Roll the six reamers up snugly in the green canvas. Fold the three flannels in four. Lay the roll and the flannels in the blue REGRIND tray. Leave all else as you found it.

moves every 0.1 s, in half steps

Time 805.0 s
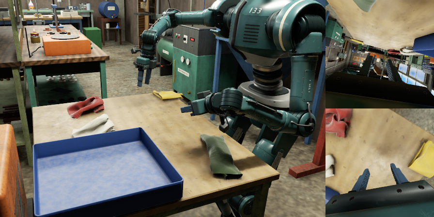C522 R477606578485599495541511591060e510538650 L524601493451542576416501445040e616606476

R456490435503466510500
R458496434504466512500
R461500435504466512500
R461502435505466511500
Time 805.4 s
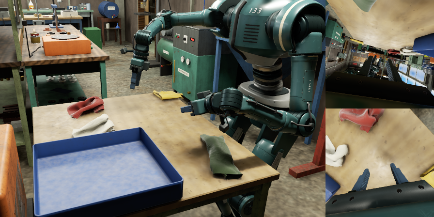C522 R468604564479598493516511598060e503539638 L524601493451543576416501445040e616606476

R461502435506468513500e473498442
R462502434504468513500e476498438
R462500434504466513500e479498441
R461502435504466512500
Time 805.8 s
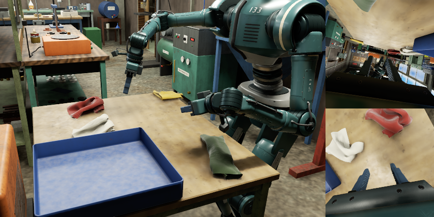C522 R460605550472596491491507599060e497539625 L524601493451543576416501445040e616605476

R461502435504468512500
R464502437505468511500
R470502445505472511500
R476502456502478508500
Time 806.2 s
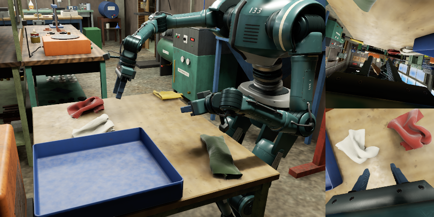C522 R453605538468594488470502595060e495540613 L524601493451542576416501445040e616606476

R483500471501486506500
R490500485502492504500
R495500494
hold
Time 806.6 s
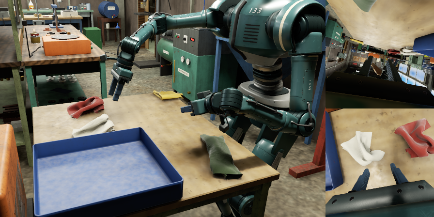C522 R450605533466593486461499592060e495540609 L524601493451542576416501445040e616606476

R500500500498500501500
hold
hold
R497504499500500500497
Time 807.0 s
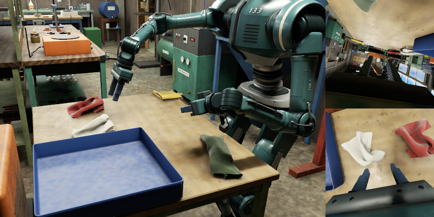C522 R450605533466593485461500592060e495541609 L524601493451542576416501445040e616606476

R495510498500500500497
R487524496
R479536495
R474546493
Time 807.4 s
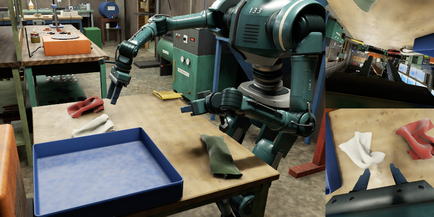C522 R447610532466593485461500592057e495543607 L524601493451542576416501445040e616606476

R471550492e503520470
R472550489
R473546491
R479540495
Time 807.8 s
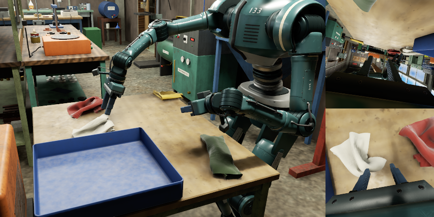C522 R441621530466593486461500592057e496548600 L524601493451542576416501445040e616606476

R487534497
R491530496
R492528497
R494524496
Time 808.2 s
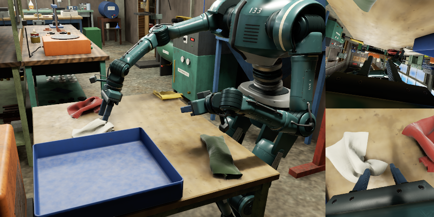C522 R439627529466593486461500592057e497552595 L524601493451542576416501445040e616606476

R495522498
R496514497
R496508497
hold
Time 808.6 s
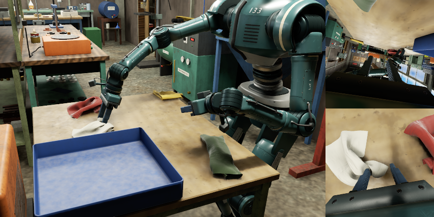C522 R438630529466593485461500592057e498554593 L524601493451542576416501445040e616606476

hold
hold
R500500500500500500496
hold
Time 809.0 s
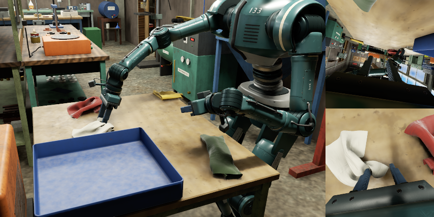C522 R438631529466593485461500592053e498554593 L524601493451542576416501445040e616606476

R500502500500500500496
hold
R500500500500500500496
hold
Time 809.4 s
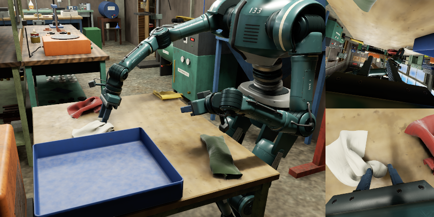C522 R438631529466593485461500592045e498555593 L524601493451542576416501445040e616606476

R501500502500500500496
hold
R500500500500500500496
hold
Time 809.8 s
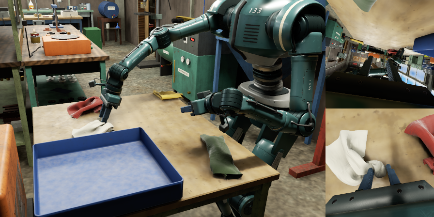C522 R438631529466593485461500592037e498555593 L524601493451542576416501445040e616606476

R500500500500500500496
hold
R498500501500500500496
hold
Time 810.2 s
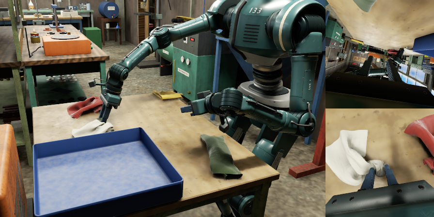C522 R438631529466593485461500592029e498554593 L524601493451542576416501445040e616606476

R500500500500500500496
hold
R500500500500500500496
hold
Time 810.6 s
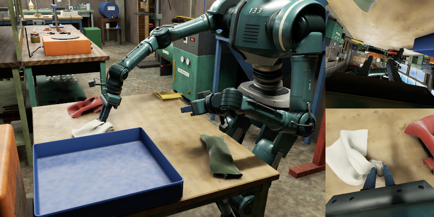C522 R438631529466593485461500592021e498554593 L524601493451542576416501445040e616606476

R500500500500500500496
hold
R500502500500500500496
hold
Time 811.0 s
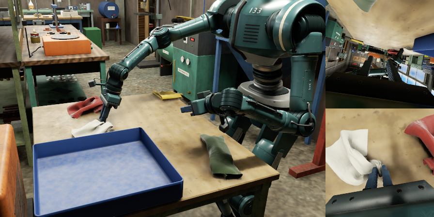C522 R438631529466593485461500592014e498555593 L524601493451542576416501445040e616606476

R500500500500500500496
hold
R500502500500500500497
hold
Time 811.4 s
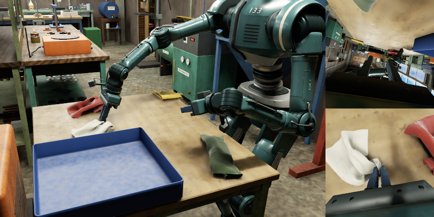C522 R437631529465593485461500592008e498554594 L524601493451542576416501445040e616606476

R501504502500500500497
hold
R501504502
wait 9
R501504502
R501500502
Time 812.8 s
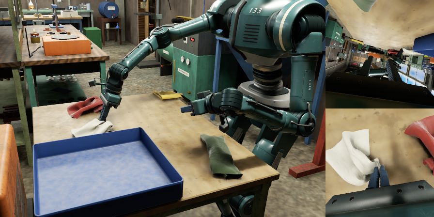C522 R438630529465592485461500592005e498554594 L524601493451542576416501445040e616606476

R504490503
R506478504499500498500
R510460502496500500500e488472526
R512444501493500499500
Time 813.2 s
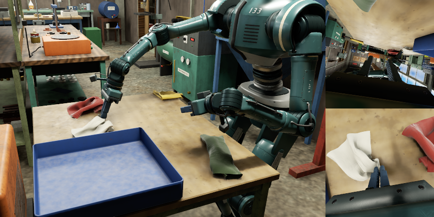C522 R439624529465592483461502592005e497551597 L524601493451542576416501445040e616606476

R517430503493500499500
R520422504493500499500
R524418504492502497500
R528418502489502496500
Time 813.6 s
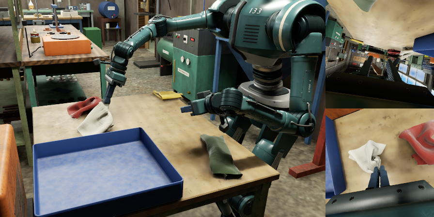C522 R444607530466591478461508592005e495544607 L524600493451542576416501445040e616606476

R534420501487500497500
R538424499487500497500e502464544
R542424499485500496500
R544426498485502496500
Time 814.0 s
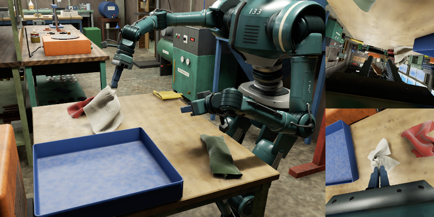C522 R451593530467590470462517591005e495537616 L524601493451542576416501445040e616606476

R545426500484502495500
R546426497484500495500
R546426497484500495500
R546428497483500497500
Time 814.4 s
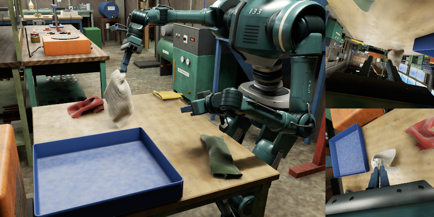C522 R462575530470586458463530588005e497533624 L524601493451542576416501445040e616606476

R547428499482502496500e511478535
R549430500482502496500e512474532
R555436497483500493500e511482530
R557442498480498492500
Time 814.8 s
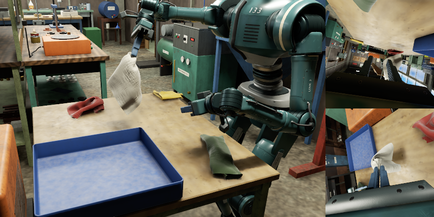C522 R472562530472581449465541584005e499528631 L524601493451542576416501445040e616606476

R562446498479498488500 L500500500
R568454497478498487500
R570456496478498487500
R568460497478498487500
